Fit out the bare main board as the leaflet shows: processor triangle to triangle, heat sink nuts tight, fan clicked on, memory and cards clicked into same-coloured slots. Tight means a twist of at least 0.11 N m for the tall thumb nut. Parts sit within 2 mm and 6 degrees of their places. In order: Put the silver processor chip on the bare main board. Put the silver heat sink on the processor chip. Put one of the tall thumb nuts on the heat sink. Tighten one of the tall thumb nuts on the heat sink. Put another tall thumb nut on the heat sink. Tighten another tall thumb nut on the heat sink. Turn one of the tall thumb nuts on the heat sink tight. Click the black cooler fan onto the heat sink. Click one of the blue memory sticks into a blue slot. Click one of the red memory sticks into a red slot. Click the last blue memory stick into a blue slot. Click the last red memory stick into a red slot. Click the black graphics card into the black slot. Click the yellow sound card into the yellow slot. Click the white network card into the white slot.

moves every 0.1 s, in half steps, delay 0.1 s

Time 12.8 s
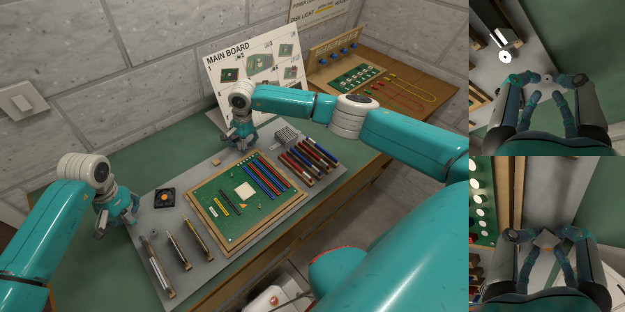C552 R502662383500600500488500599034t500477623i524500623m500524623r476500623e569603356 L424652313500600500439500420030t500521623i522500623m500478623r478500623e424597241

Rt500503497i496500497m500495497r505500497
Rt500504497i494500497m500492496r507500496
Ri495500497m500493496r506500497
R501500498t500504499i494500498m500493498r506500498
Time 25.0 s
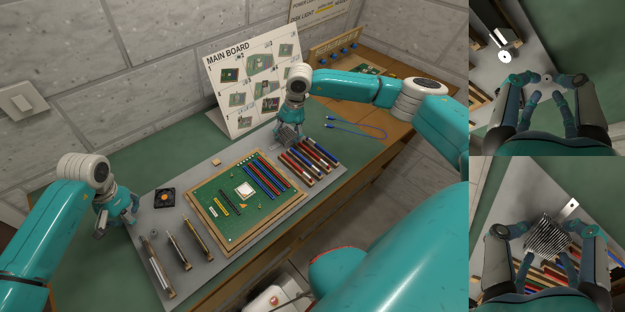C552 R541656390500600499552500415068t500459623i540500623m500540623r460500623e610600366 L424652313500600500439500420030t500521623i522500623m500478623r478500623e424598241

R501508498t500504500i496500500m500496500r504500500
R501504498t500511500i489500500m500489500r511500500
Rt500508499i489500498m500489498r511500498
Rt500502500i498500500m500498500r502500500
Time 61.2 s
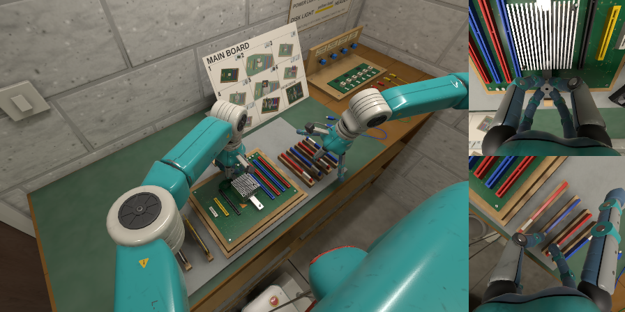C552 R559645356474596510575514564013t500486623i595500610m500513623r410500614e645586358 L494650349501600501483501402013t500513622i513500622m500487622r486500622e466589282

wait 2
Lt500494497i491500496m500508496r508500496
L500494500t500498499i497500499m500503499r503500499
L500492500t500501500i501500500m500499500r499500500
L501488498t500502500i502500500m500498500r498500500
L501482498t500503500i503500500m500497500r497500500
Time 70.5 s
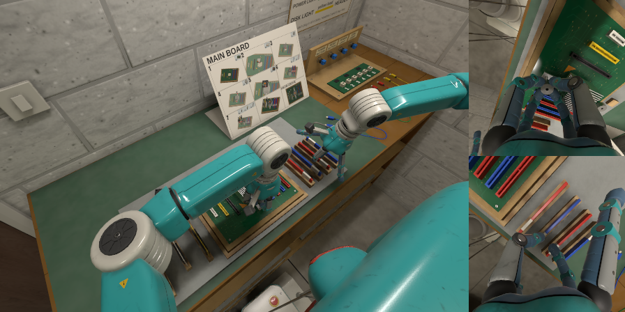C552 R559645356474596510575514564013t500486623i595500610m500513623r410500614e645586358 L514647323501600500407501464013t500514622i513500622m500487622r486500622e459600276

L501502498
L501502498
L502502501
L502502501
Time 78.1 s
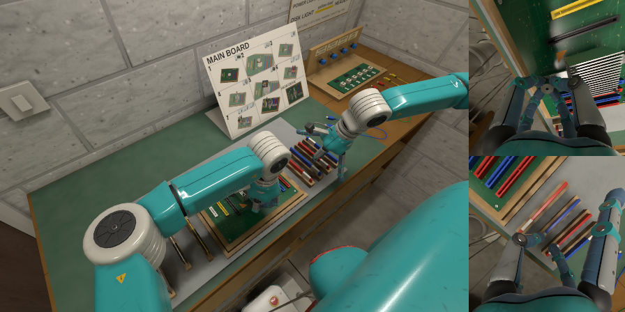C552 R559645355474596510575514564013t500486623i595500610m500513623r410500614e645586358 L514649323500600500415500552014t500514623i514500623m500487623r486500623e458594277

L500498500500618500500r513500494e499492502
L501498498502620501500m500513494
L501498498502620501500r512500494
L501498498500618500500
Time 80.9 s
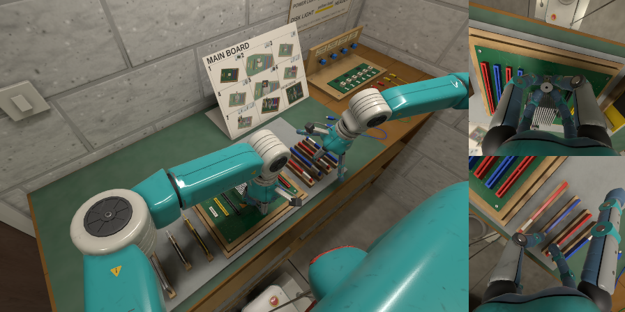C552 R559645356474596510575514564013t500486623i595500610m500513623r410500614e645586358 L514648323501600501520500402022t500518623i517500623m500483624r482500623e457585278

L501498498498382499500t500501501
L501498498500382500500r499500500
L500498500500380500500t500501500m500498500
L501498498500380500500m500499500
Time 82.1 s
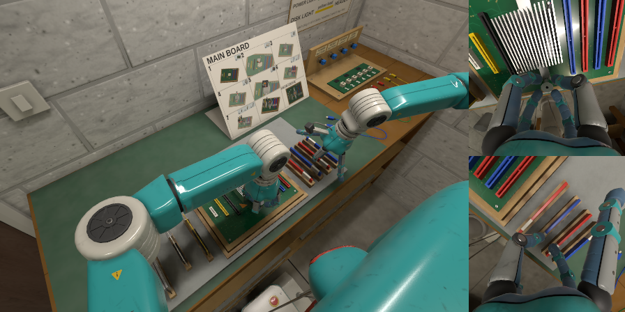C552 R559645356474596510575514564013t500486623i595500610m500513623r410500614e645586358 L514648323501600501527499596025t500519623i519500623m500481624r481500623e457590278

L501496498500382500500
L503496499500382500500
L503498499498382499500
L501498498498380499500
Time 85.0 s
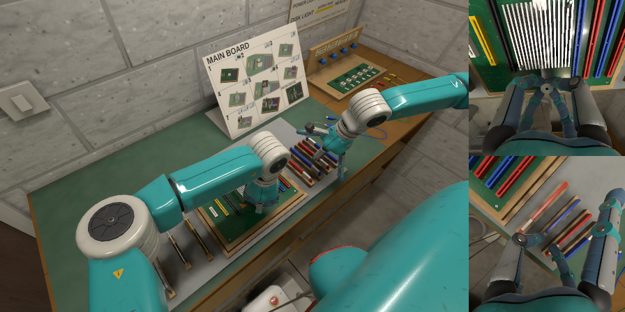C552 R559645356474596510575514564013t500486623i595500610m500513623r410500614e645586358 L514650323501600501531499595014t500514622i514500623m500487623r487500623e457589278

L501498498500618500500
L501498498500618500500
L501498498500618500500
L501498498500618500500
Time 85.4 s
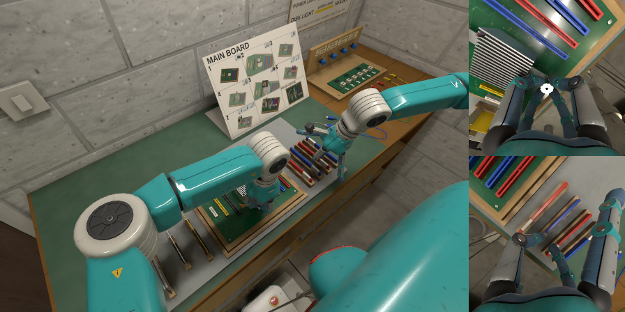C552 R559645356474596510575514564013t500486623i595500610m500513623r410500614e645586358 L514650323501600501594499535014t500514622i514500623m500487623r487500623e457588278

L501498498500620500500
L501498498500620500500
L501498498500618500500
L501498498501618498500
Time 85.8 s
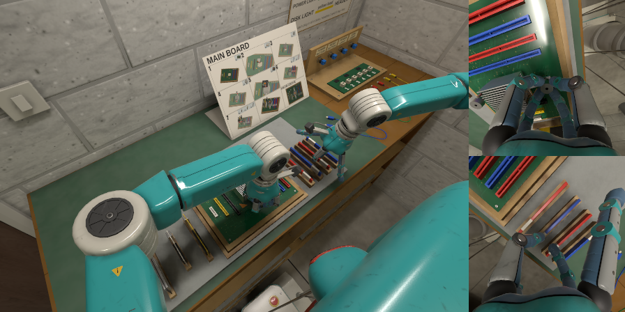C552 R559645356474596510575514564013t500486623i595500610m500513623r410500614e645586358 L514650323501600500586500449014t500514622i514500623m500486623r487500623e458586278

L501498498500618500500
L501498498500618500500
L501498498500618500500
L501498498500620500500
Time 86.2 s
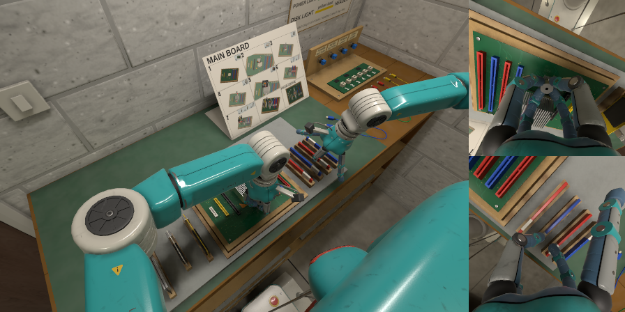C552 R559645356474596510575514564013t500486623i595500610m500513623r410500614e645586358 L514650323501600500515500401014t500514622i514500623m500486623r486500623e458585278

L501498498500620500500
L501496498500592500500t500496498i494500497m500507497r506500497
L501496498500544500500t500499500i499500500m500501500r501500500
L501494498500486500500t500502500i502500500m500499500r499500500
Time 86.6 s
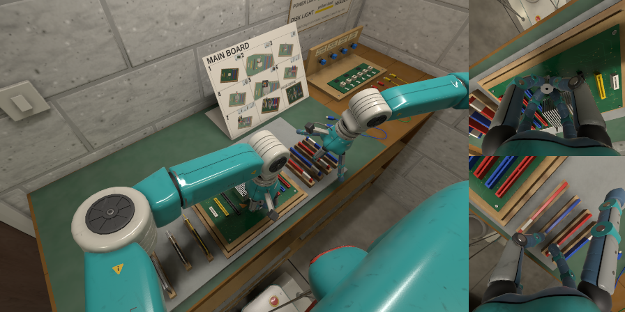C552 R559645356474596510575514564013t500486623i595500610m500513623r410500614e645586358 L514650323501600500438500421015t500514622i514500623m500486623r486500623e458584279

L501490498500428500500t500503500i503500500m500497500r498500500
L501490498500392500500r498500499
L501494498500382500500
L501498498500382500500i501500500m500497500r498500500e498510499
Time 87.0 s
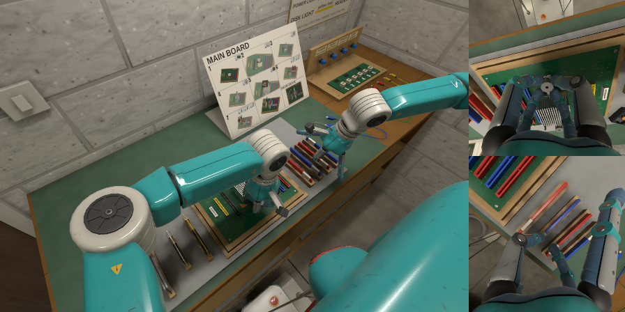C552 R559645356474596510575514564013t500486623i595500610m500513623r410500614e645586358 L515648323501600500476500403020t500517623i517500623m500483624r484500623e458584278

L499498497500382500500i501500500
L501498498500382500500t500501500i501500500
L500496500500382500500i501500500r499500500
L500498500500380500500
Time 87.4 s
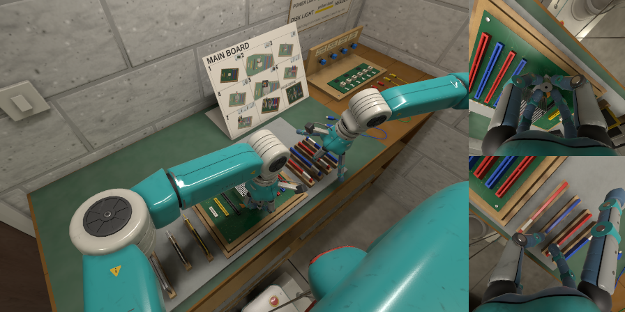C552 R559645355474596510575514564013t500486623i595500610m500513623r410500614e645586358 L515648323501600500560500420022t500518622i518500623m500482623r482500623e457585278

L500498500500380500500
L501498498500382500500
L501498498500382500500t500501501
L501498498500382500500
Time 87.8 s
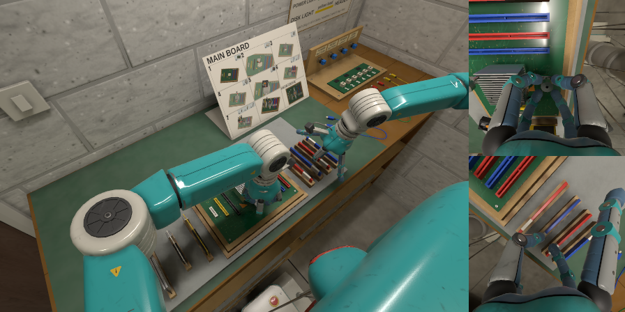C552 R559645356474596510575514564013t500486623i595500610m500513623r410500614e645586358 L514648323501600501600499496024t500519622i519500623m500481623r482500623e457586278

L501496498500382500500
L501496498500382500500
L501498498500382500500i502500501e498516496
L501498498500382500500
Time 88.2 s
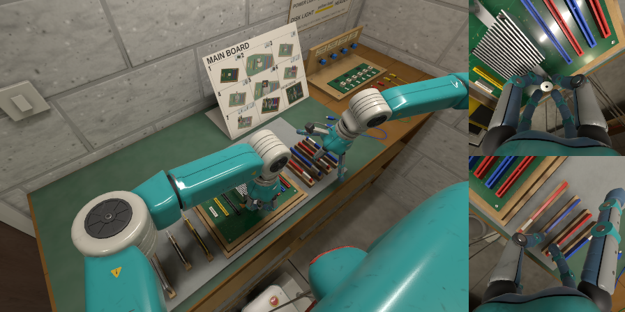C552 R559645356474596510575514564013t500486623i595500610m500513623r410500614e645586358 L514648323501600501566499575025t500520623i518500623m500481623r481500623e457587278

L501498498500380500500
L500498500500380500500
L500498500500382500500
L501498498500382500500
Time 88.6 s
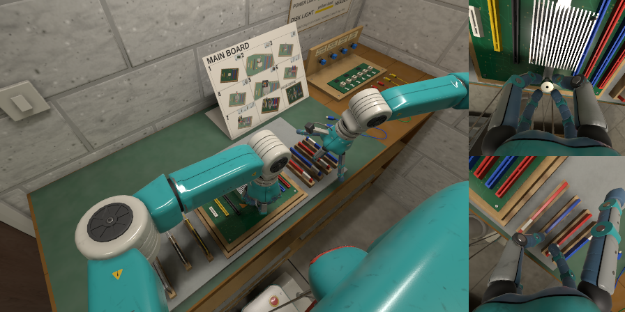C552 R559645356474596510575514564013t500486623i595500610m500513623r410500614e645586358 L514648323500600501483499599025t500520623i519500623m500481623r481500623e457589278

L503498499500382500500
L503496499500382500500
L501496498500382500500
L501500498500382500500
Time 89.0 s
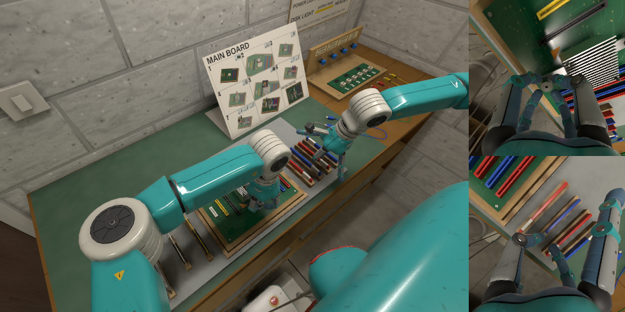C552 R559645355474596510575514564013t500486623i595500610m500513623r410500614e645586358 L514648323500600500413500549025t500520623i519500623m500481623r481500623e458591278

L501502498501382498500
L501502498501408498500t500494500i495500500m500506500r504500501
L501502498500454500500
L500502500t500494500i494500500m500506500r505500500
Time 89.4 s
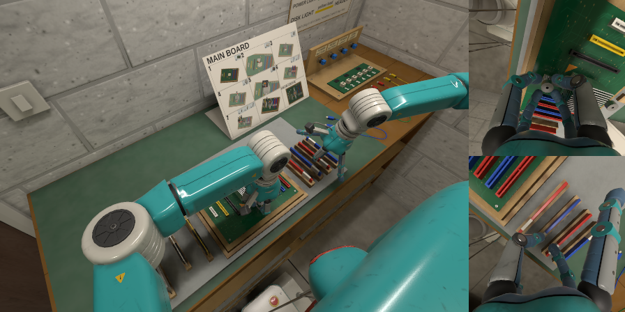C552 R559645356474596510575514564013t500486623i595500610m500513623r410500614e645586358 L514649323501600501404501470023t500518624i519500623m500482624r482500623e458594277

Lt500499499i494500499m500505499r506500499
L501498498t500495497i495500497m500506497r506500497
Lt500492496i490500495m500511494r510500495
Lt500489495i487500493m500514492r514500492
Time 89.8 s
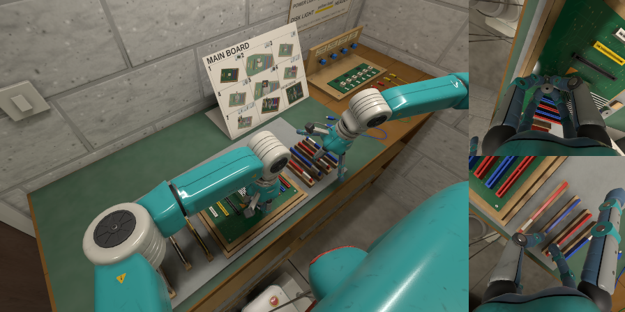C552 R559645355474596510575514564013t500486623i595500610m500513623r410500614e645586358 L514649323500600501406501465016t500515623i515500624m500485624r485500624e458594277

L501498498500528500500t500488494i484500491m500517490r517500491
L501498498500574500500t500488493i484500490r517500490
L501498498500606500500t500488493m500517490
L501496498500616500500
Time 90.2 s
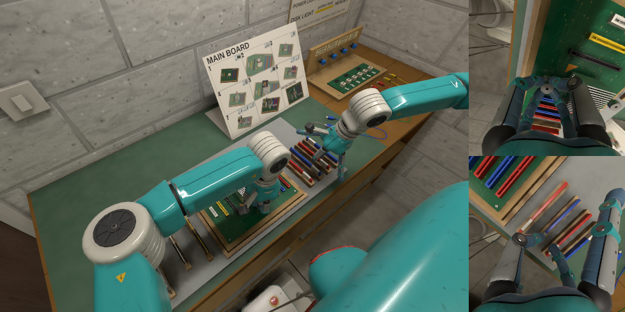C552 R559645356474596510575514564013t500486623i595500610m500513623r410500614e645586358 L514650323500600500400500490014t500514623i513500622m500487623r486500623e458593277

L501496498500618500500i484500491
L501496498500620500500
L501496498502620501500
L501496498502618501500
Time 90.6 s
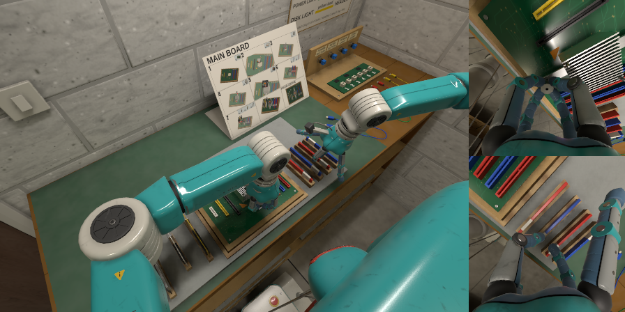C552 R559645356474596510575514564013t500486623i595500610m500513623r410500614e645586358 L514650323501600500429500571014t500514623i513500622m500487623r486500623e458591278

L501496498500618500500
L501496498500620500500
L501496498500620500500
L501496498500618500500
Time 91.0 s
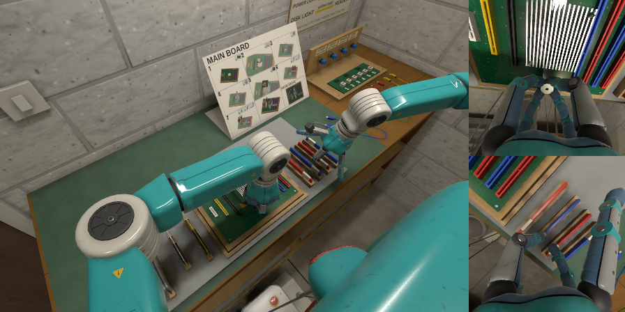C552 R559645356474596510575514564013t500486623i595500610m500513623r410500614e645586358 L514650323501600501510499599014t500514623i513500622m500487623r486500623e457589278

L501496498500618500500
L501496498502618501500
L501496498502618501500
L501496498500620500500
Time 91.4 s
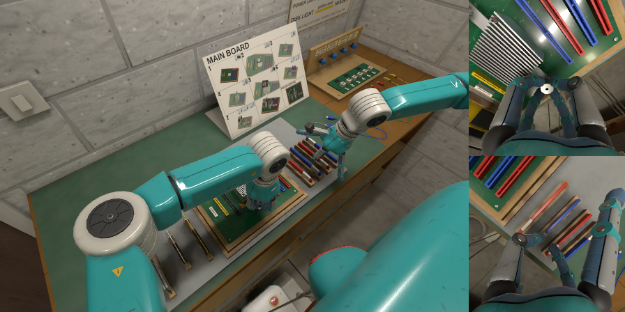C552 R559645356474596510575514564013t500486623i595500610m500513623r410500614e645586358 L514650323501600501584499555014t500514623i513500622m500487623r486500623e458587278

L501498498500620500500
L501496498500618500500
L501496498500618500500
L501498498500618500500
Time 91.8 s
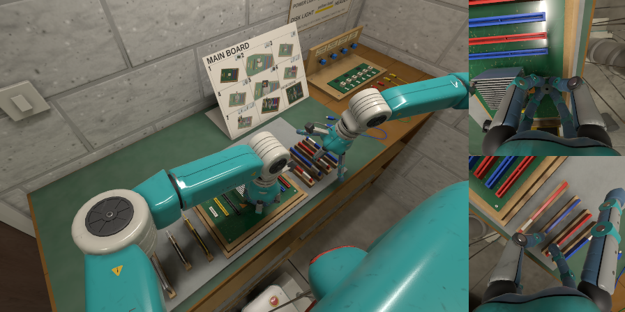C552 R559645356474596510575514564013t500486623i595500610m500513623r410500614e645586358 L514650323501600501595500469014t500514623i513500622m500487623r486500623e458585278

L501496498500618500500
L501496498500620500500
L501498498500620500500
L501496498500618500500
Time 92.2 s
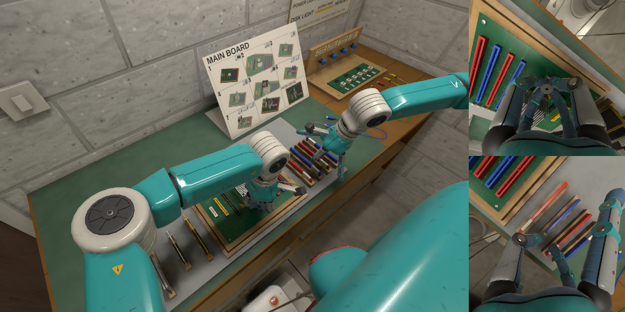C552 R559645356474596510575514564013t500486623i595500610m500513623r410500614e645586358 L514650323501600500536500407014t500514623i513500622m500487623r486500623e458585278

L501496498500618500500
L501498498500620500500
L501496498500592500500t500494497i492500496m500509495r509500496
L501494498500544500500t500499500i499500500m500501500r501500500
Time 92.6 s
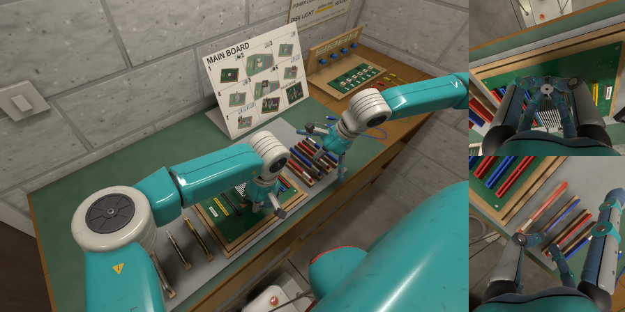C552 R559645356474596510575514564013t500486623i595500610m500513623r410500614e645586358 L514650323501600500450500413014t500514623i513500622m500487623r486500623e458584279

L501492498500486500500t500501500i501500500m500499500r499500500
L501490498500428500500t500503500i502500500m500498500r498500500
L501490498500394500500t500503499i503500499m500497499r497500499
L499494497500384500500e497508498
